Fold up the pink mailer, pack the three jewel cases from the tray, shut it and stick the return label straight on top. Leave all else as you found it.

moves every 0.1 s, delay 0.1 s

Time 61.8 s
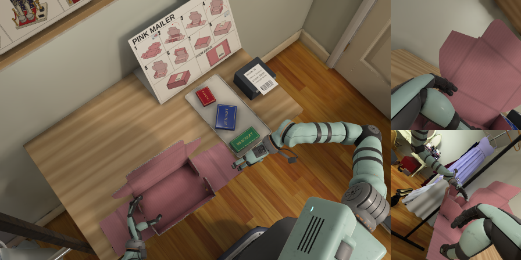C569 R543825342466593486415463462038t513517605i518562605m503574605e647809359 L460822306566512575574508433076t520508602i518419605m503418605e482828194

R521534512490509523500t500511498i500493499m500498500 Lm494500500
R521535513491509523500t501522494i500486497m500497499 Lt491504499
R515526510494507517500t500501500i500500501m500499500
R506512504497504507500t500491501i500507501m500496500 Lt491504499
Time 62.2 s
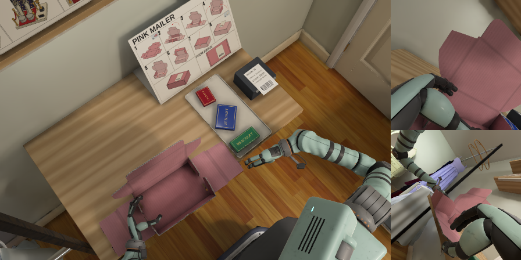C569 R552838347433572480431431478022t513526603i518555604m503566605e660828331 L460822306566512575574507433077t520508601i518419605m503418605e482828194

hold
Ri500504500
hold
hold
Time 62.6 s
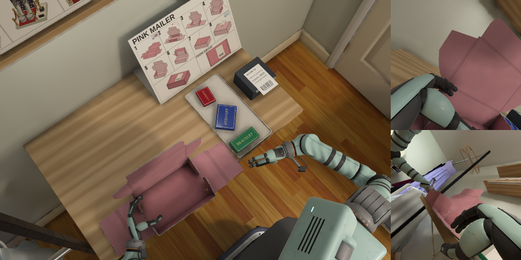C569 R554841348428567481435426482031t513518604i518561605m503562605e660832325 L460822306566512575574507433078t520509602i518419605m503419605e482828194

Lt491503498
R497499500
hold
hold
R496502499 Lt491505498
